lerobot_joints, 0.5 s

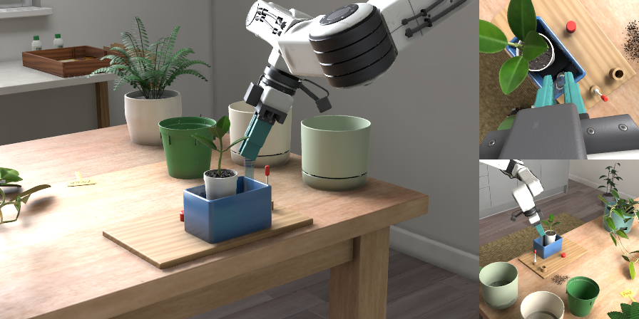R joints -82 65 99 114 -39 -91 -85, 725 183 153, 26 34 -90, 80 -61 0, 17. Torso joints 499. Camera -249 1175 532, 68 -68 -27, -71 -71 -1
{"j1.pos": -82.1, "j2.pos": 64.6, "j3.pos": 98.8, "j4.pos": 114.1, "j5.pos": -38.9, "j6.pos": -90.7, "j7.pos": -85.2, "grip.pos": 18, "t1.pos": 499.0}

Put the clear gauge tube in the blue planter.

{"j1.pos": -82.1, "j2.pos": 63.3, "j3.pos": 101.7, "j4.pos": 111.7, "j5.pos": -36.6, "j6.pos": -87.9, "j7.pos": -85.6, "grip.pos": 0, "t1.pos": 499.6}
